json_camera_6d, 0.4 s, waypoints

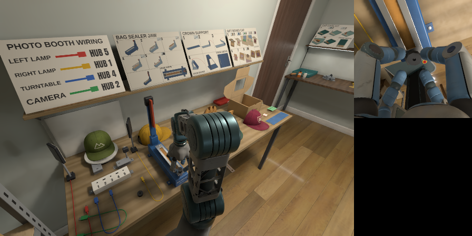R 13 243 765, -1 83 55, 85 30 -44, 42, tips 0 -31 158, 30 0 157, 0 30 158, -31 0 157. Base. Head -52 33. Camera 750, 0 -84 -55
{"arm": {"position": [0.013, 0.243, 0.765], "rotation": [0.529, -0.465, 0.710, 0.849, 0.297, -0.438], "gripper": 0.042, "thumb": [0.000, -0.031, 0.158], "index": [0.030, 0.000, 0.157], "middle": [0.000, 0.030, 0.158], "ring": [-0.031, 0.000, 0.157]}, "base": [0.000, 0.000, 0.000], "head": [-0.911, 0.580]}

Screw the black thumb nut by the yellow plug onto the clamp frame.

{"arm": {"position": [-0.007, 0.243, 0.754], "rotation": [-0.326, -0.532, 0.781, 0.945, -0.178, 0.273], "gripper": 0.042, "thumb": [0.000, -0.031, 0.158], "index": [0.030, 0.000, 0.157], "middle": [0.000, 0.031, 0.158], "ring": [-0.031, 0.000, 0.157]}, "base": [0.000, 0.000, 0.000], "head": [-0.911, 0.583]}
